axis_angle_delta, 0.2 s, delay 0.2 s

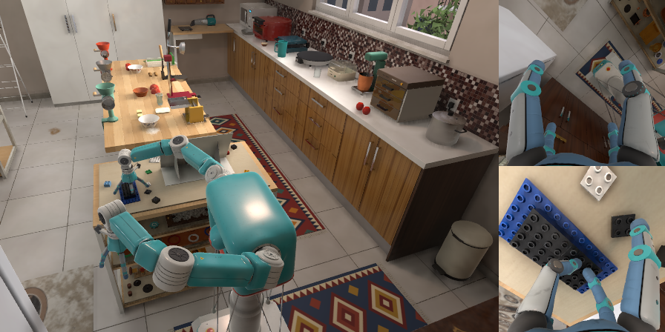R 437 -651 48, 1 -1 -100, -7 100 -1, 7, tips 0 -10 123, 85 0 117, 0 11 123, -86 0 116. L 481 35 268, 1 1 -100, 0 -100 -1, 126, tips 0 73 123, 73 0 123, 0 -73 123, -73 0 123. Base. Camera 381 901 1202, -31 -77 -56, -94 35 4

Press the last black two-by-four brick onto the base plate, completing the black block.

right position: 0.0 0.1 -0.9; rotation: 0.41 0.90 0.12 0.8; gripper: 0.0; thumb: 0.0 0.2 -0.1; index: 0.2 0.0 -0.2; middle: 0.0 -0.4 -0.2; ring: -0.2 0.0 -0.1
left position: 0.1 -0.2 0.0; rotation: 0.80 0.60 -0.03 0.2
base: 0.0 0.0 0.0
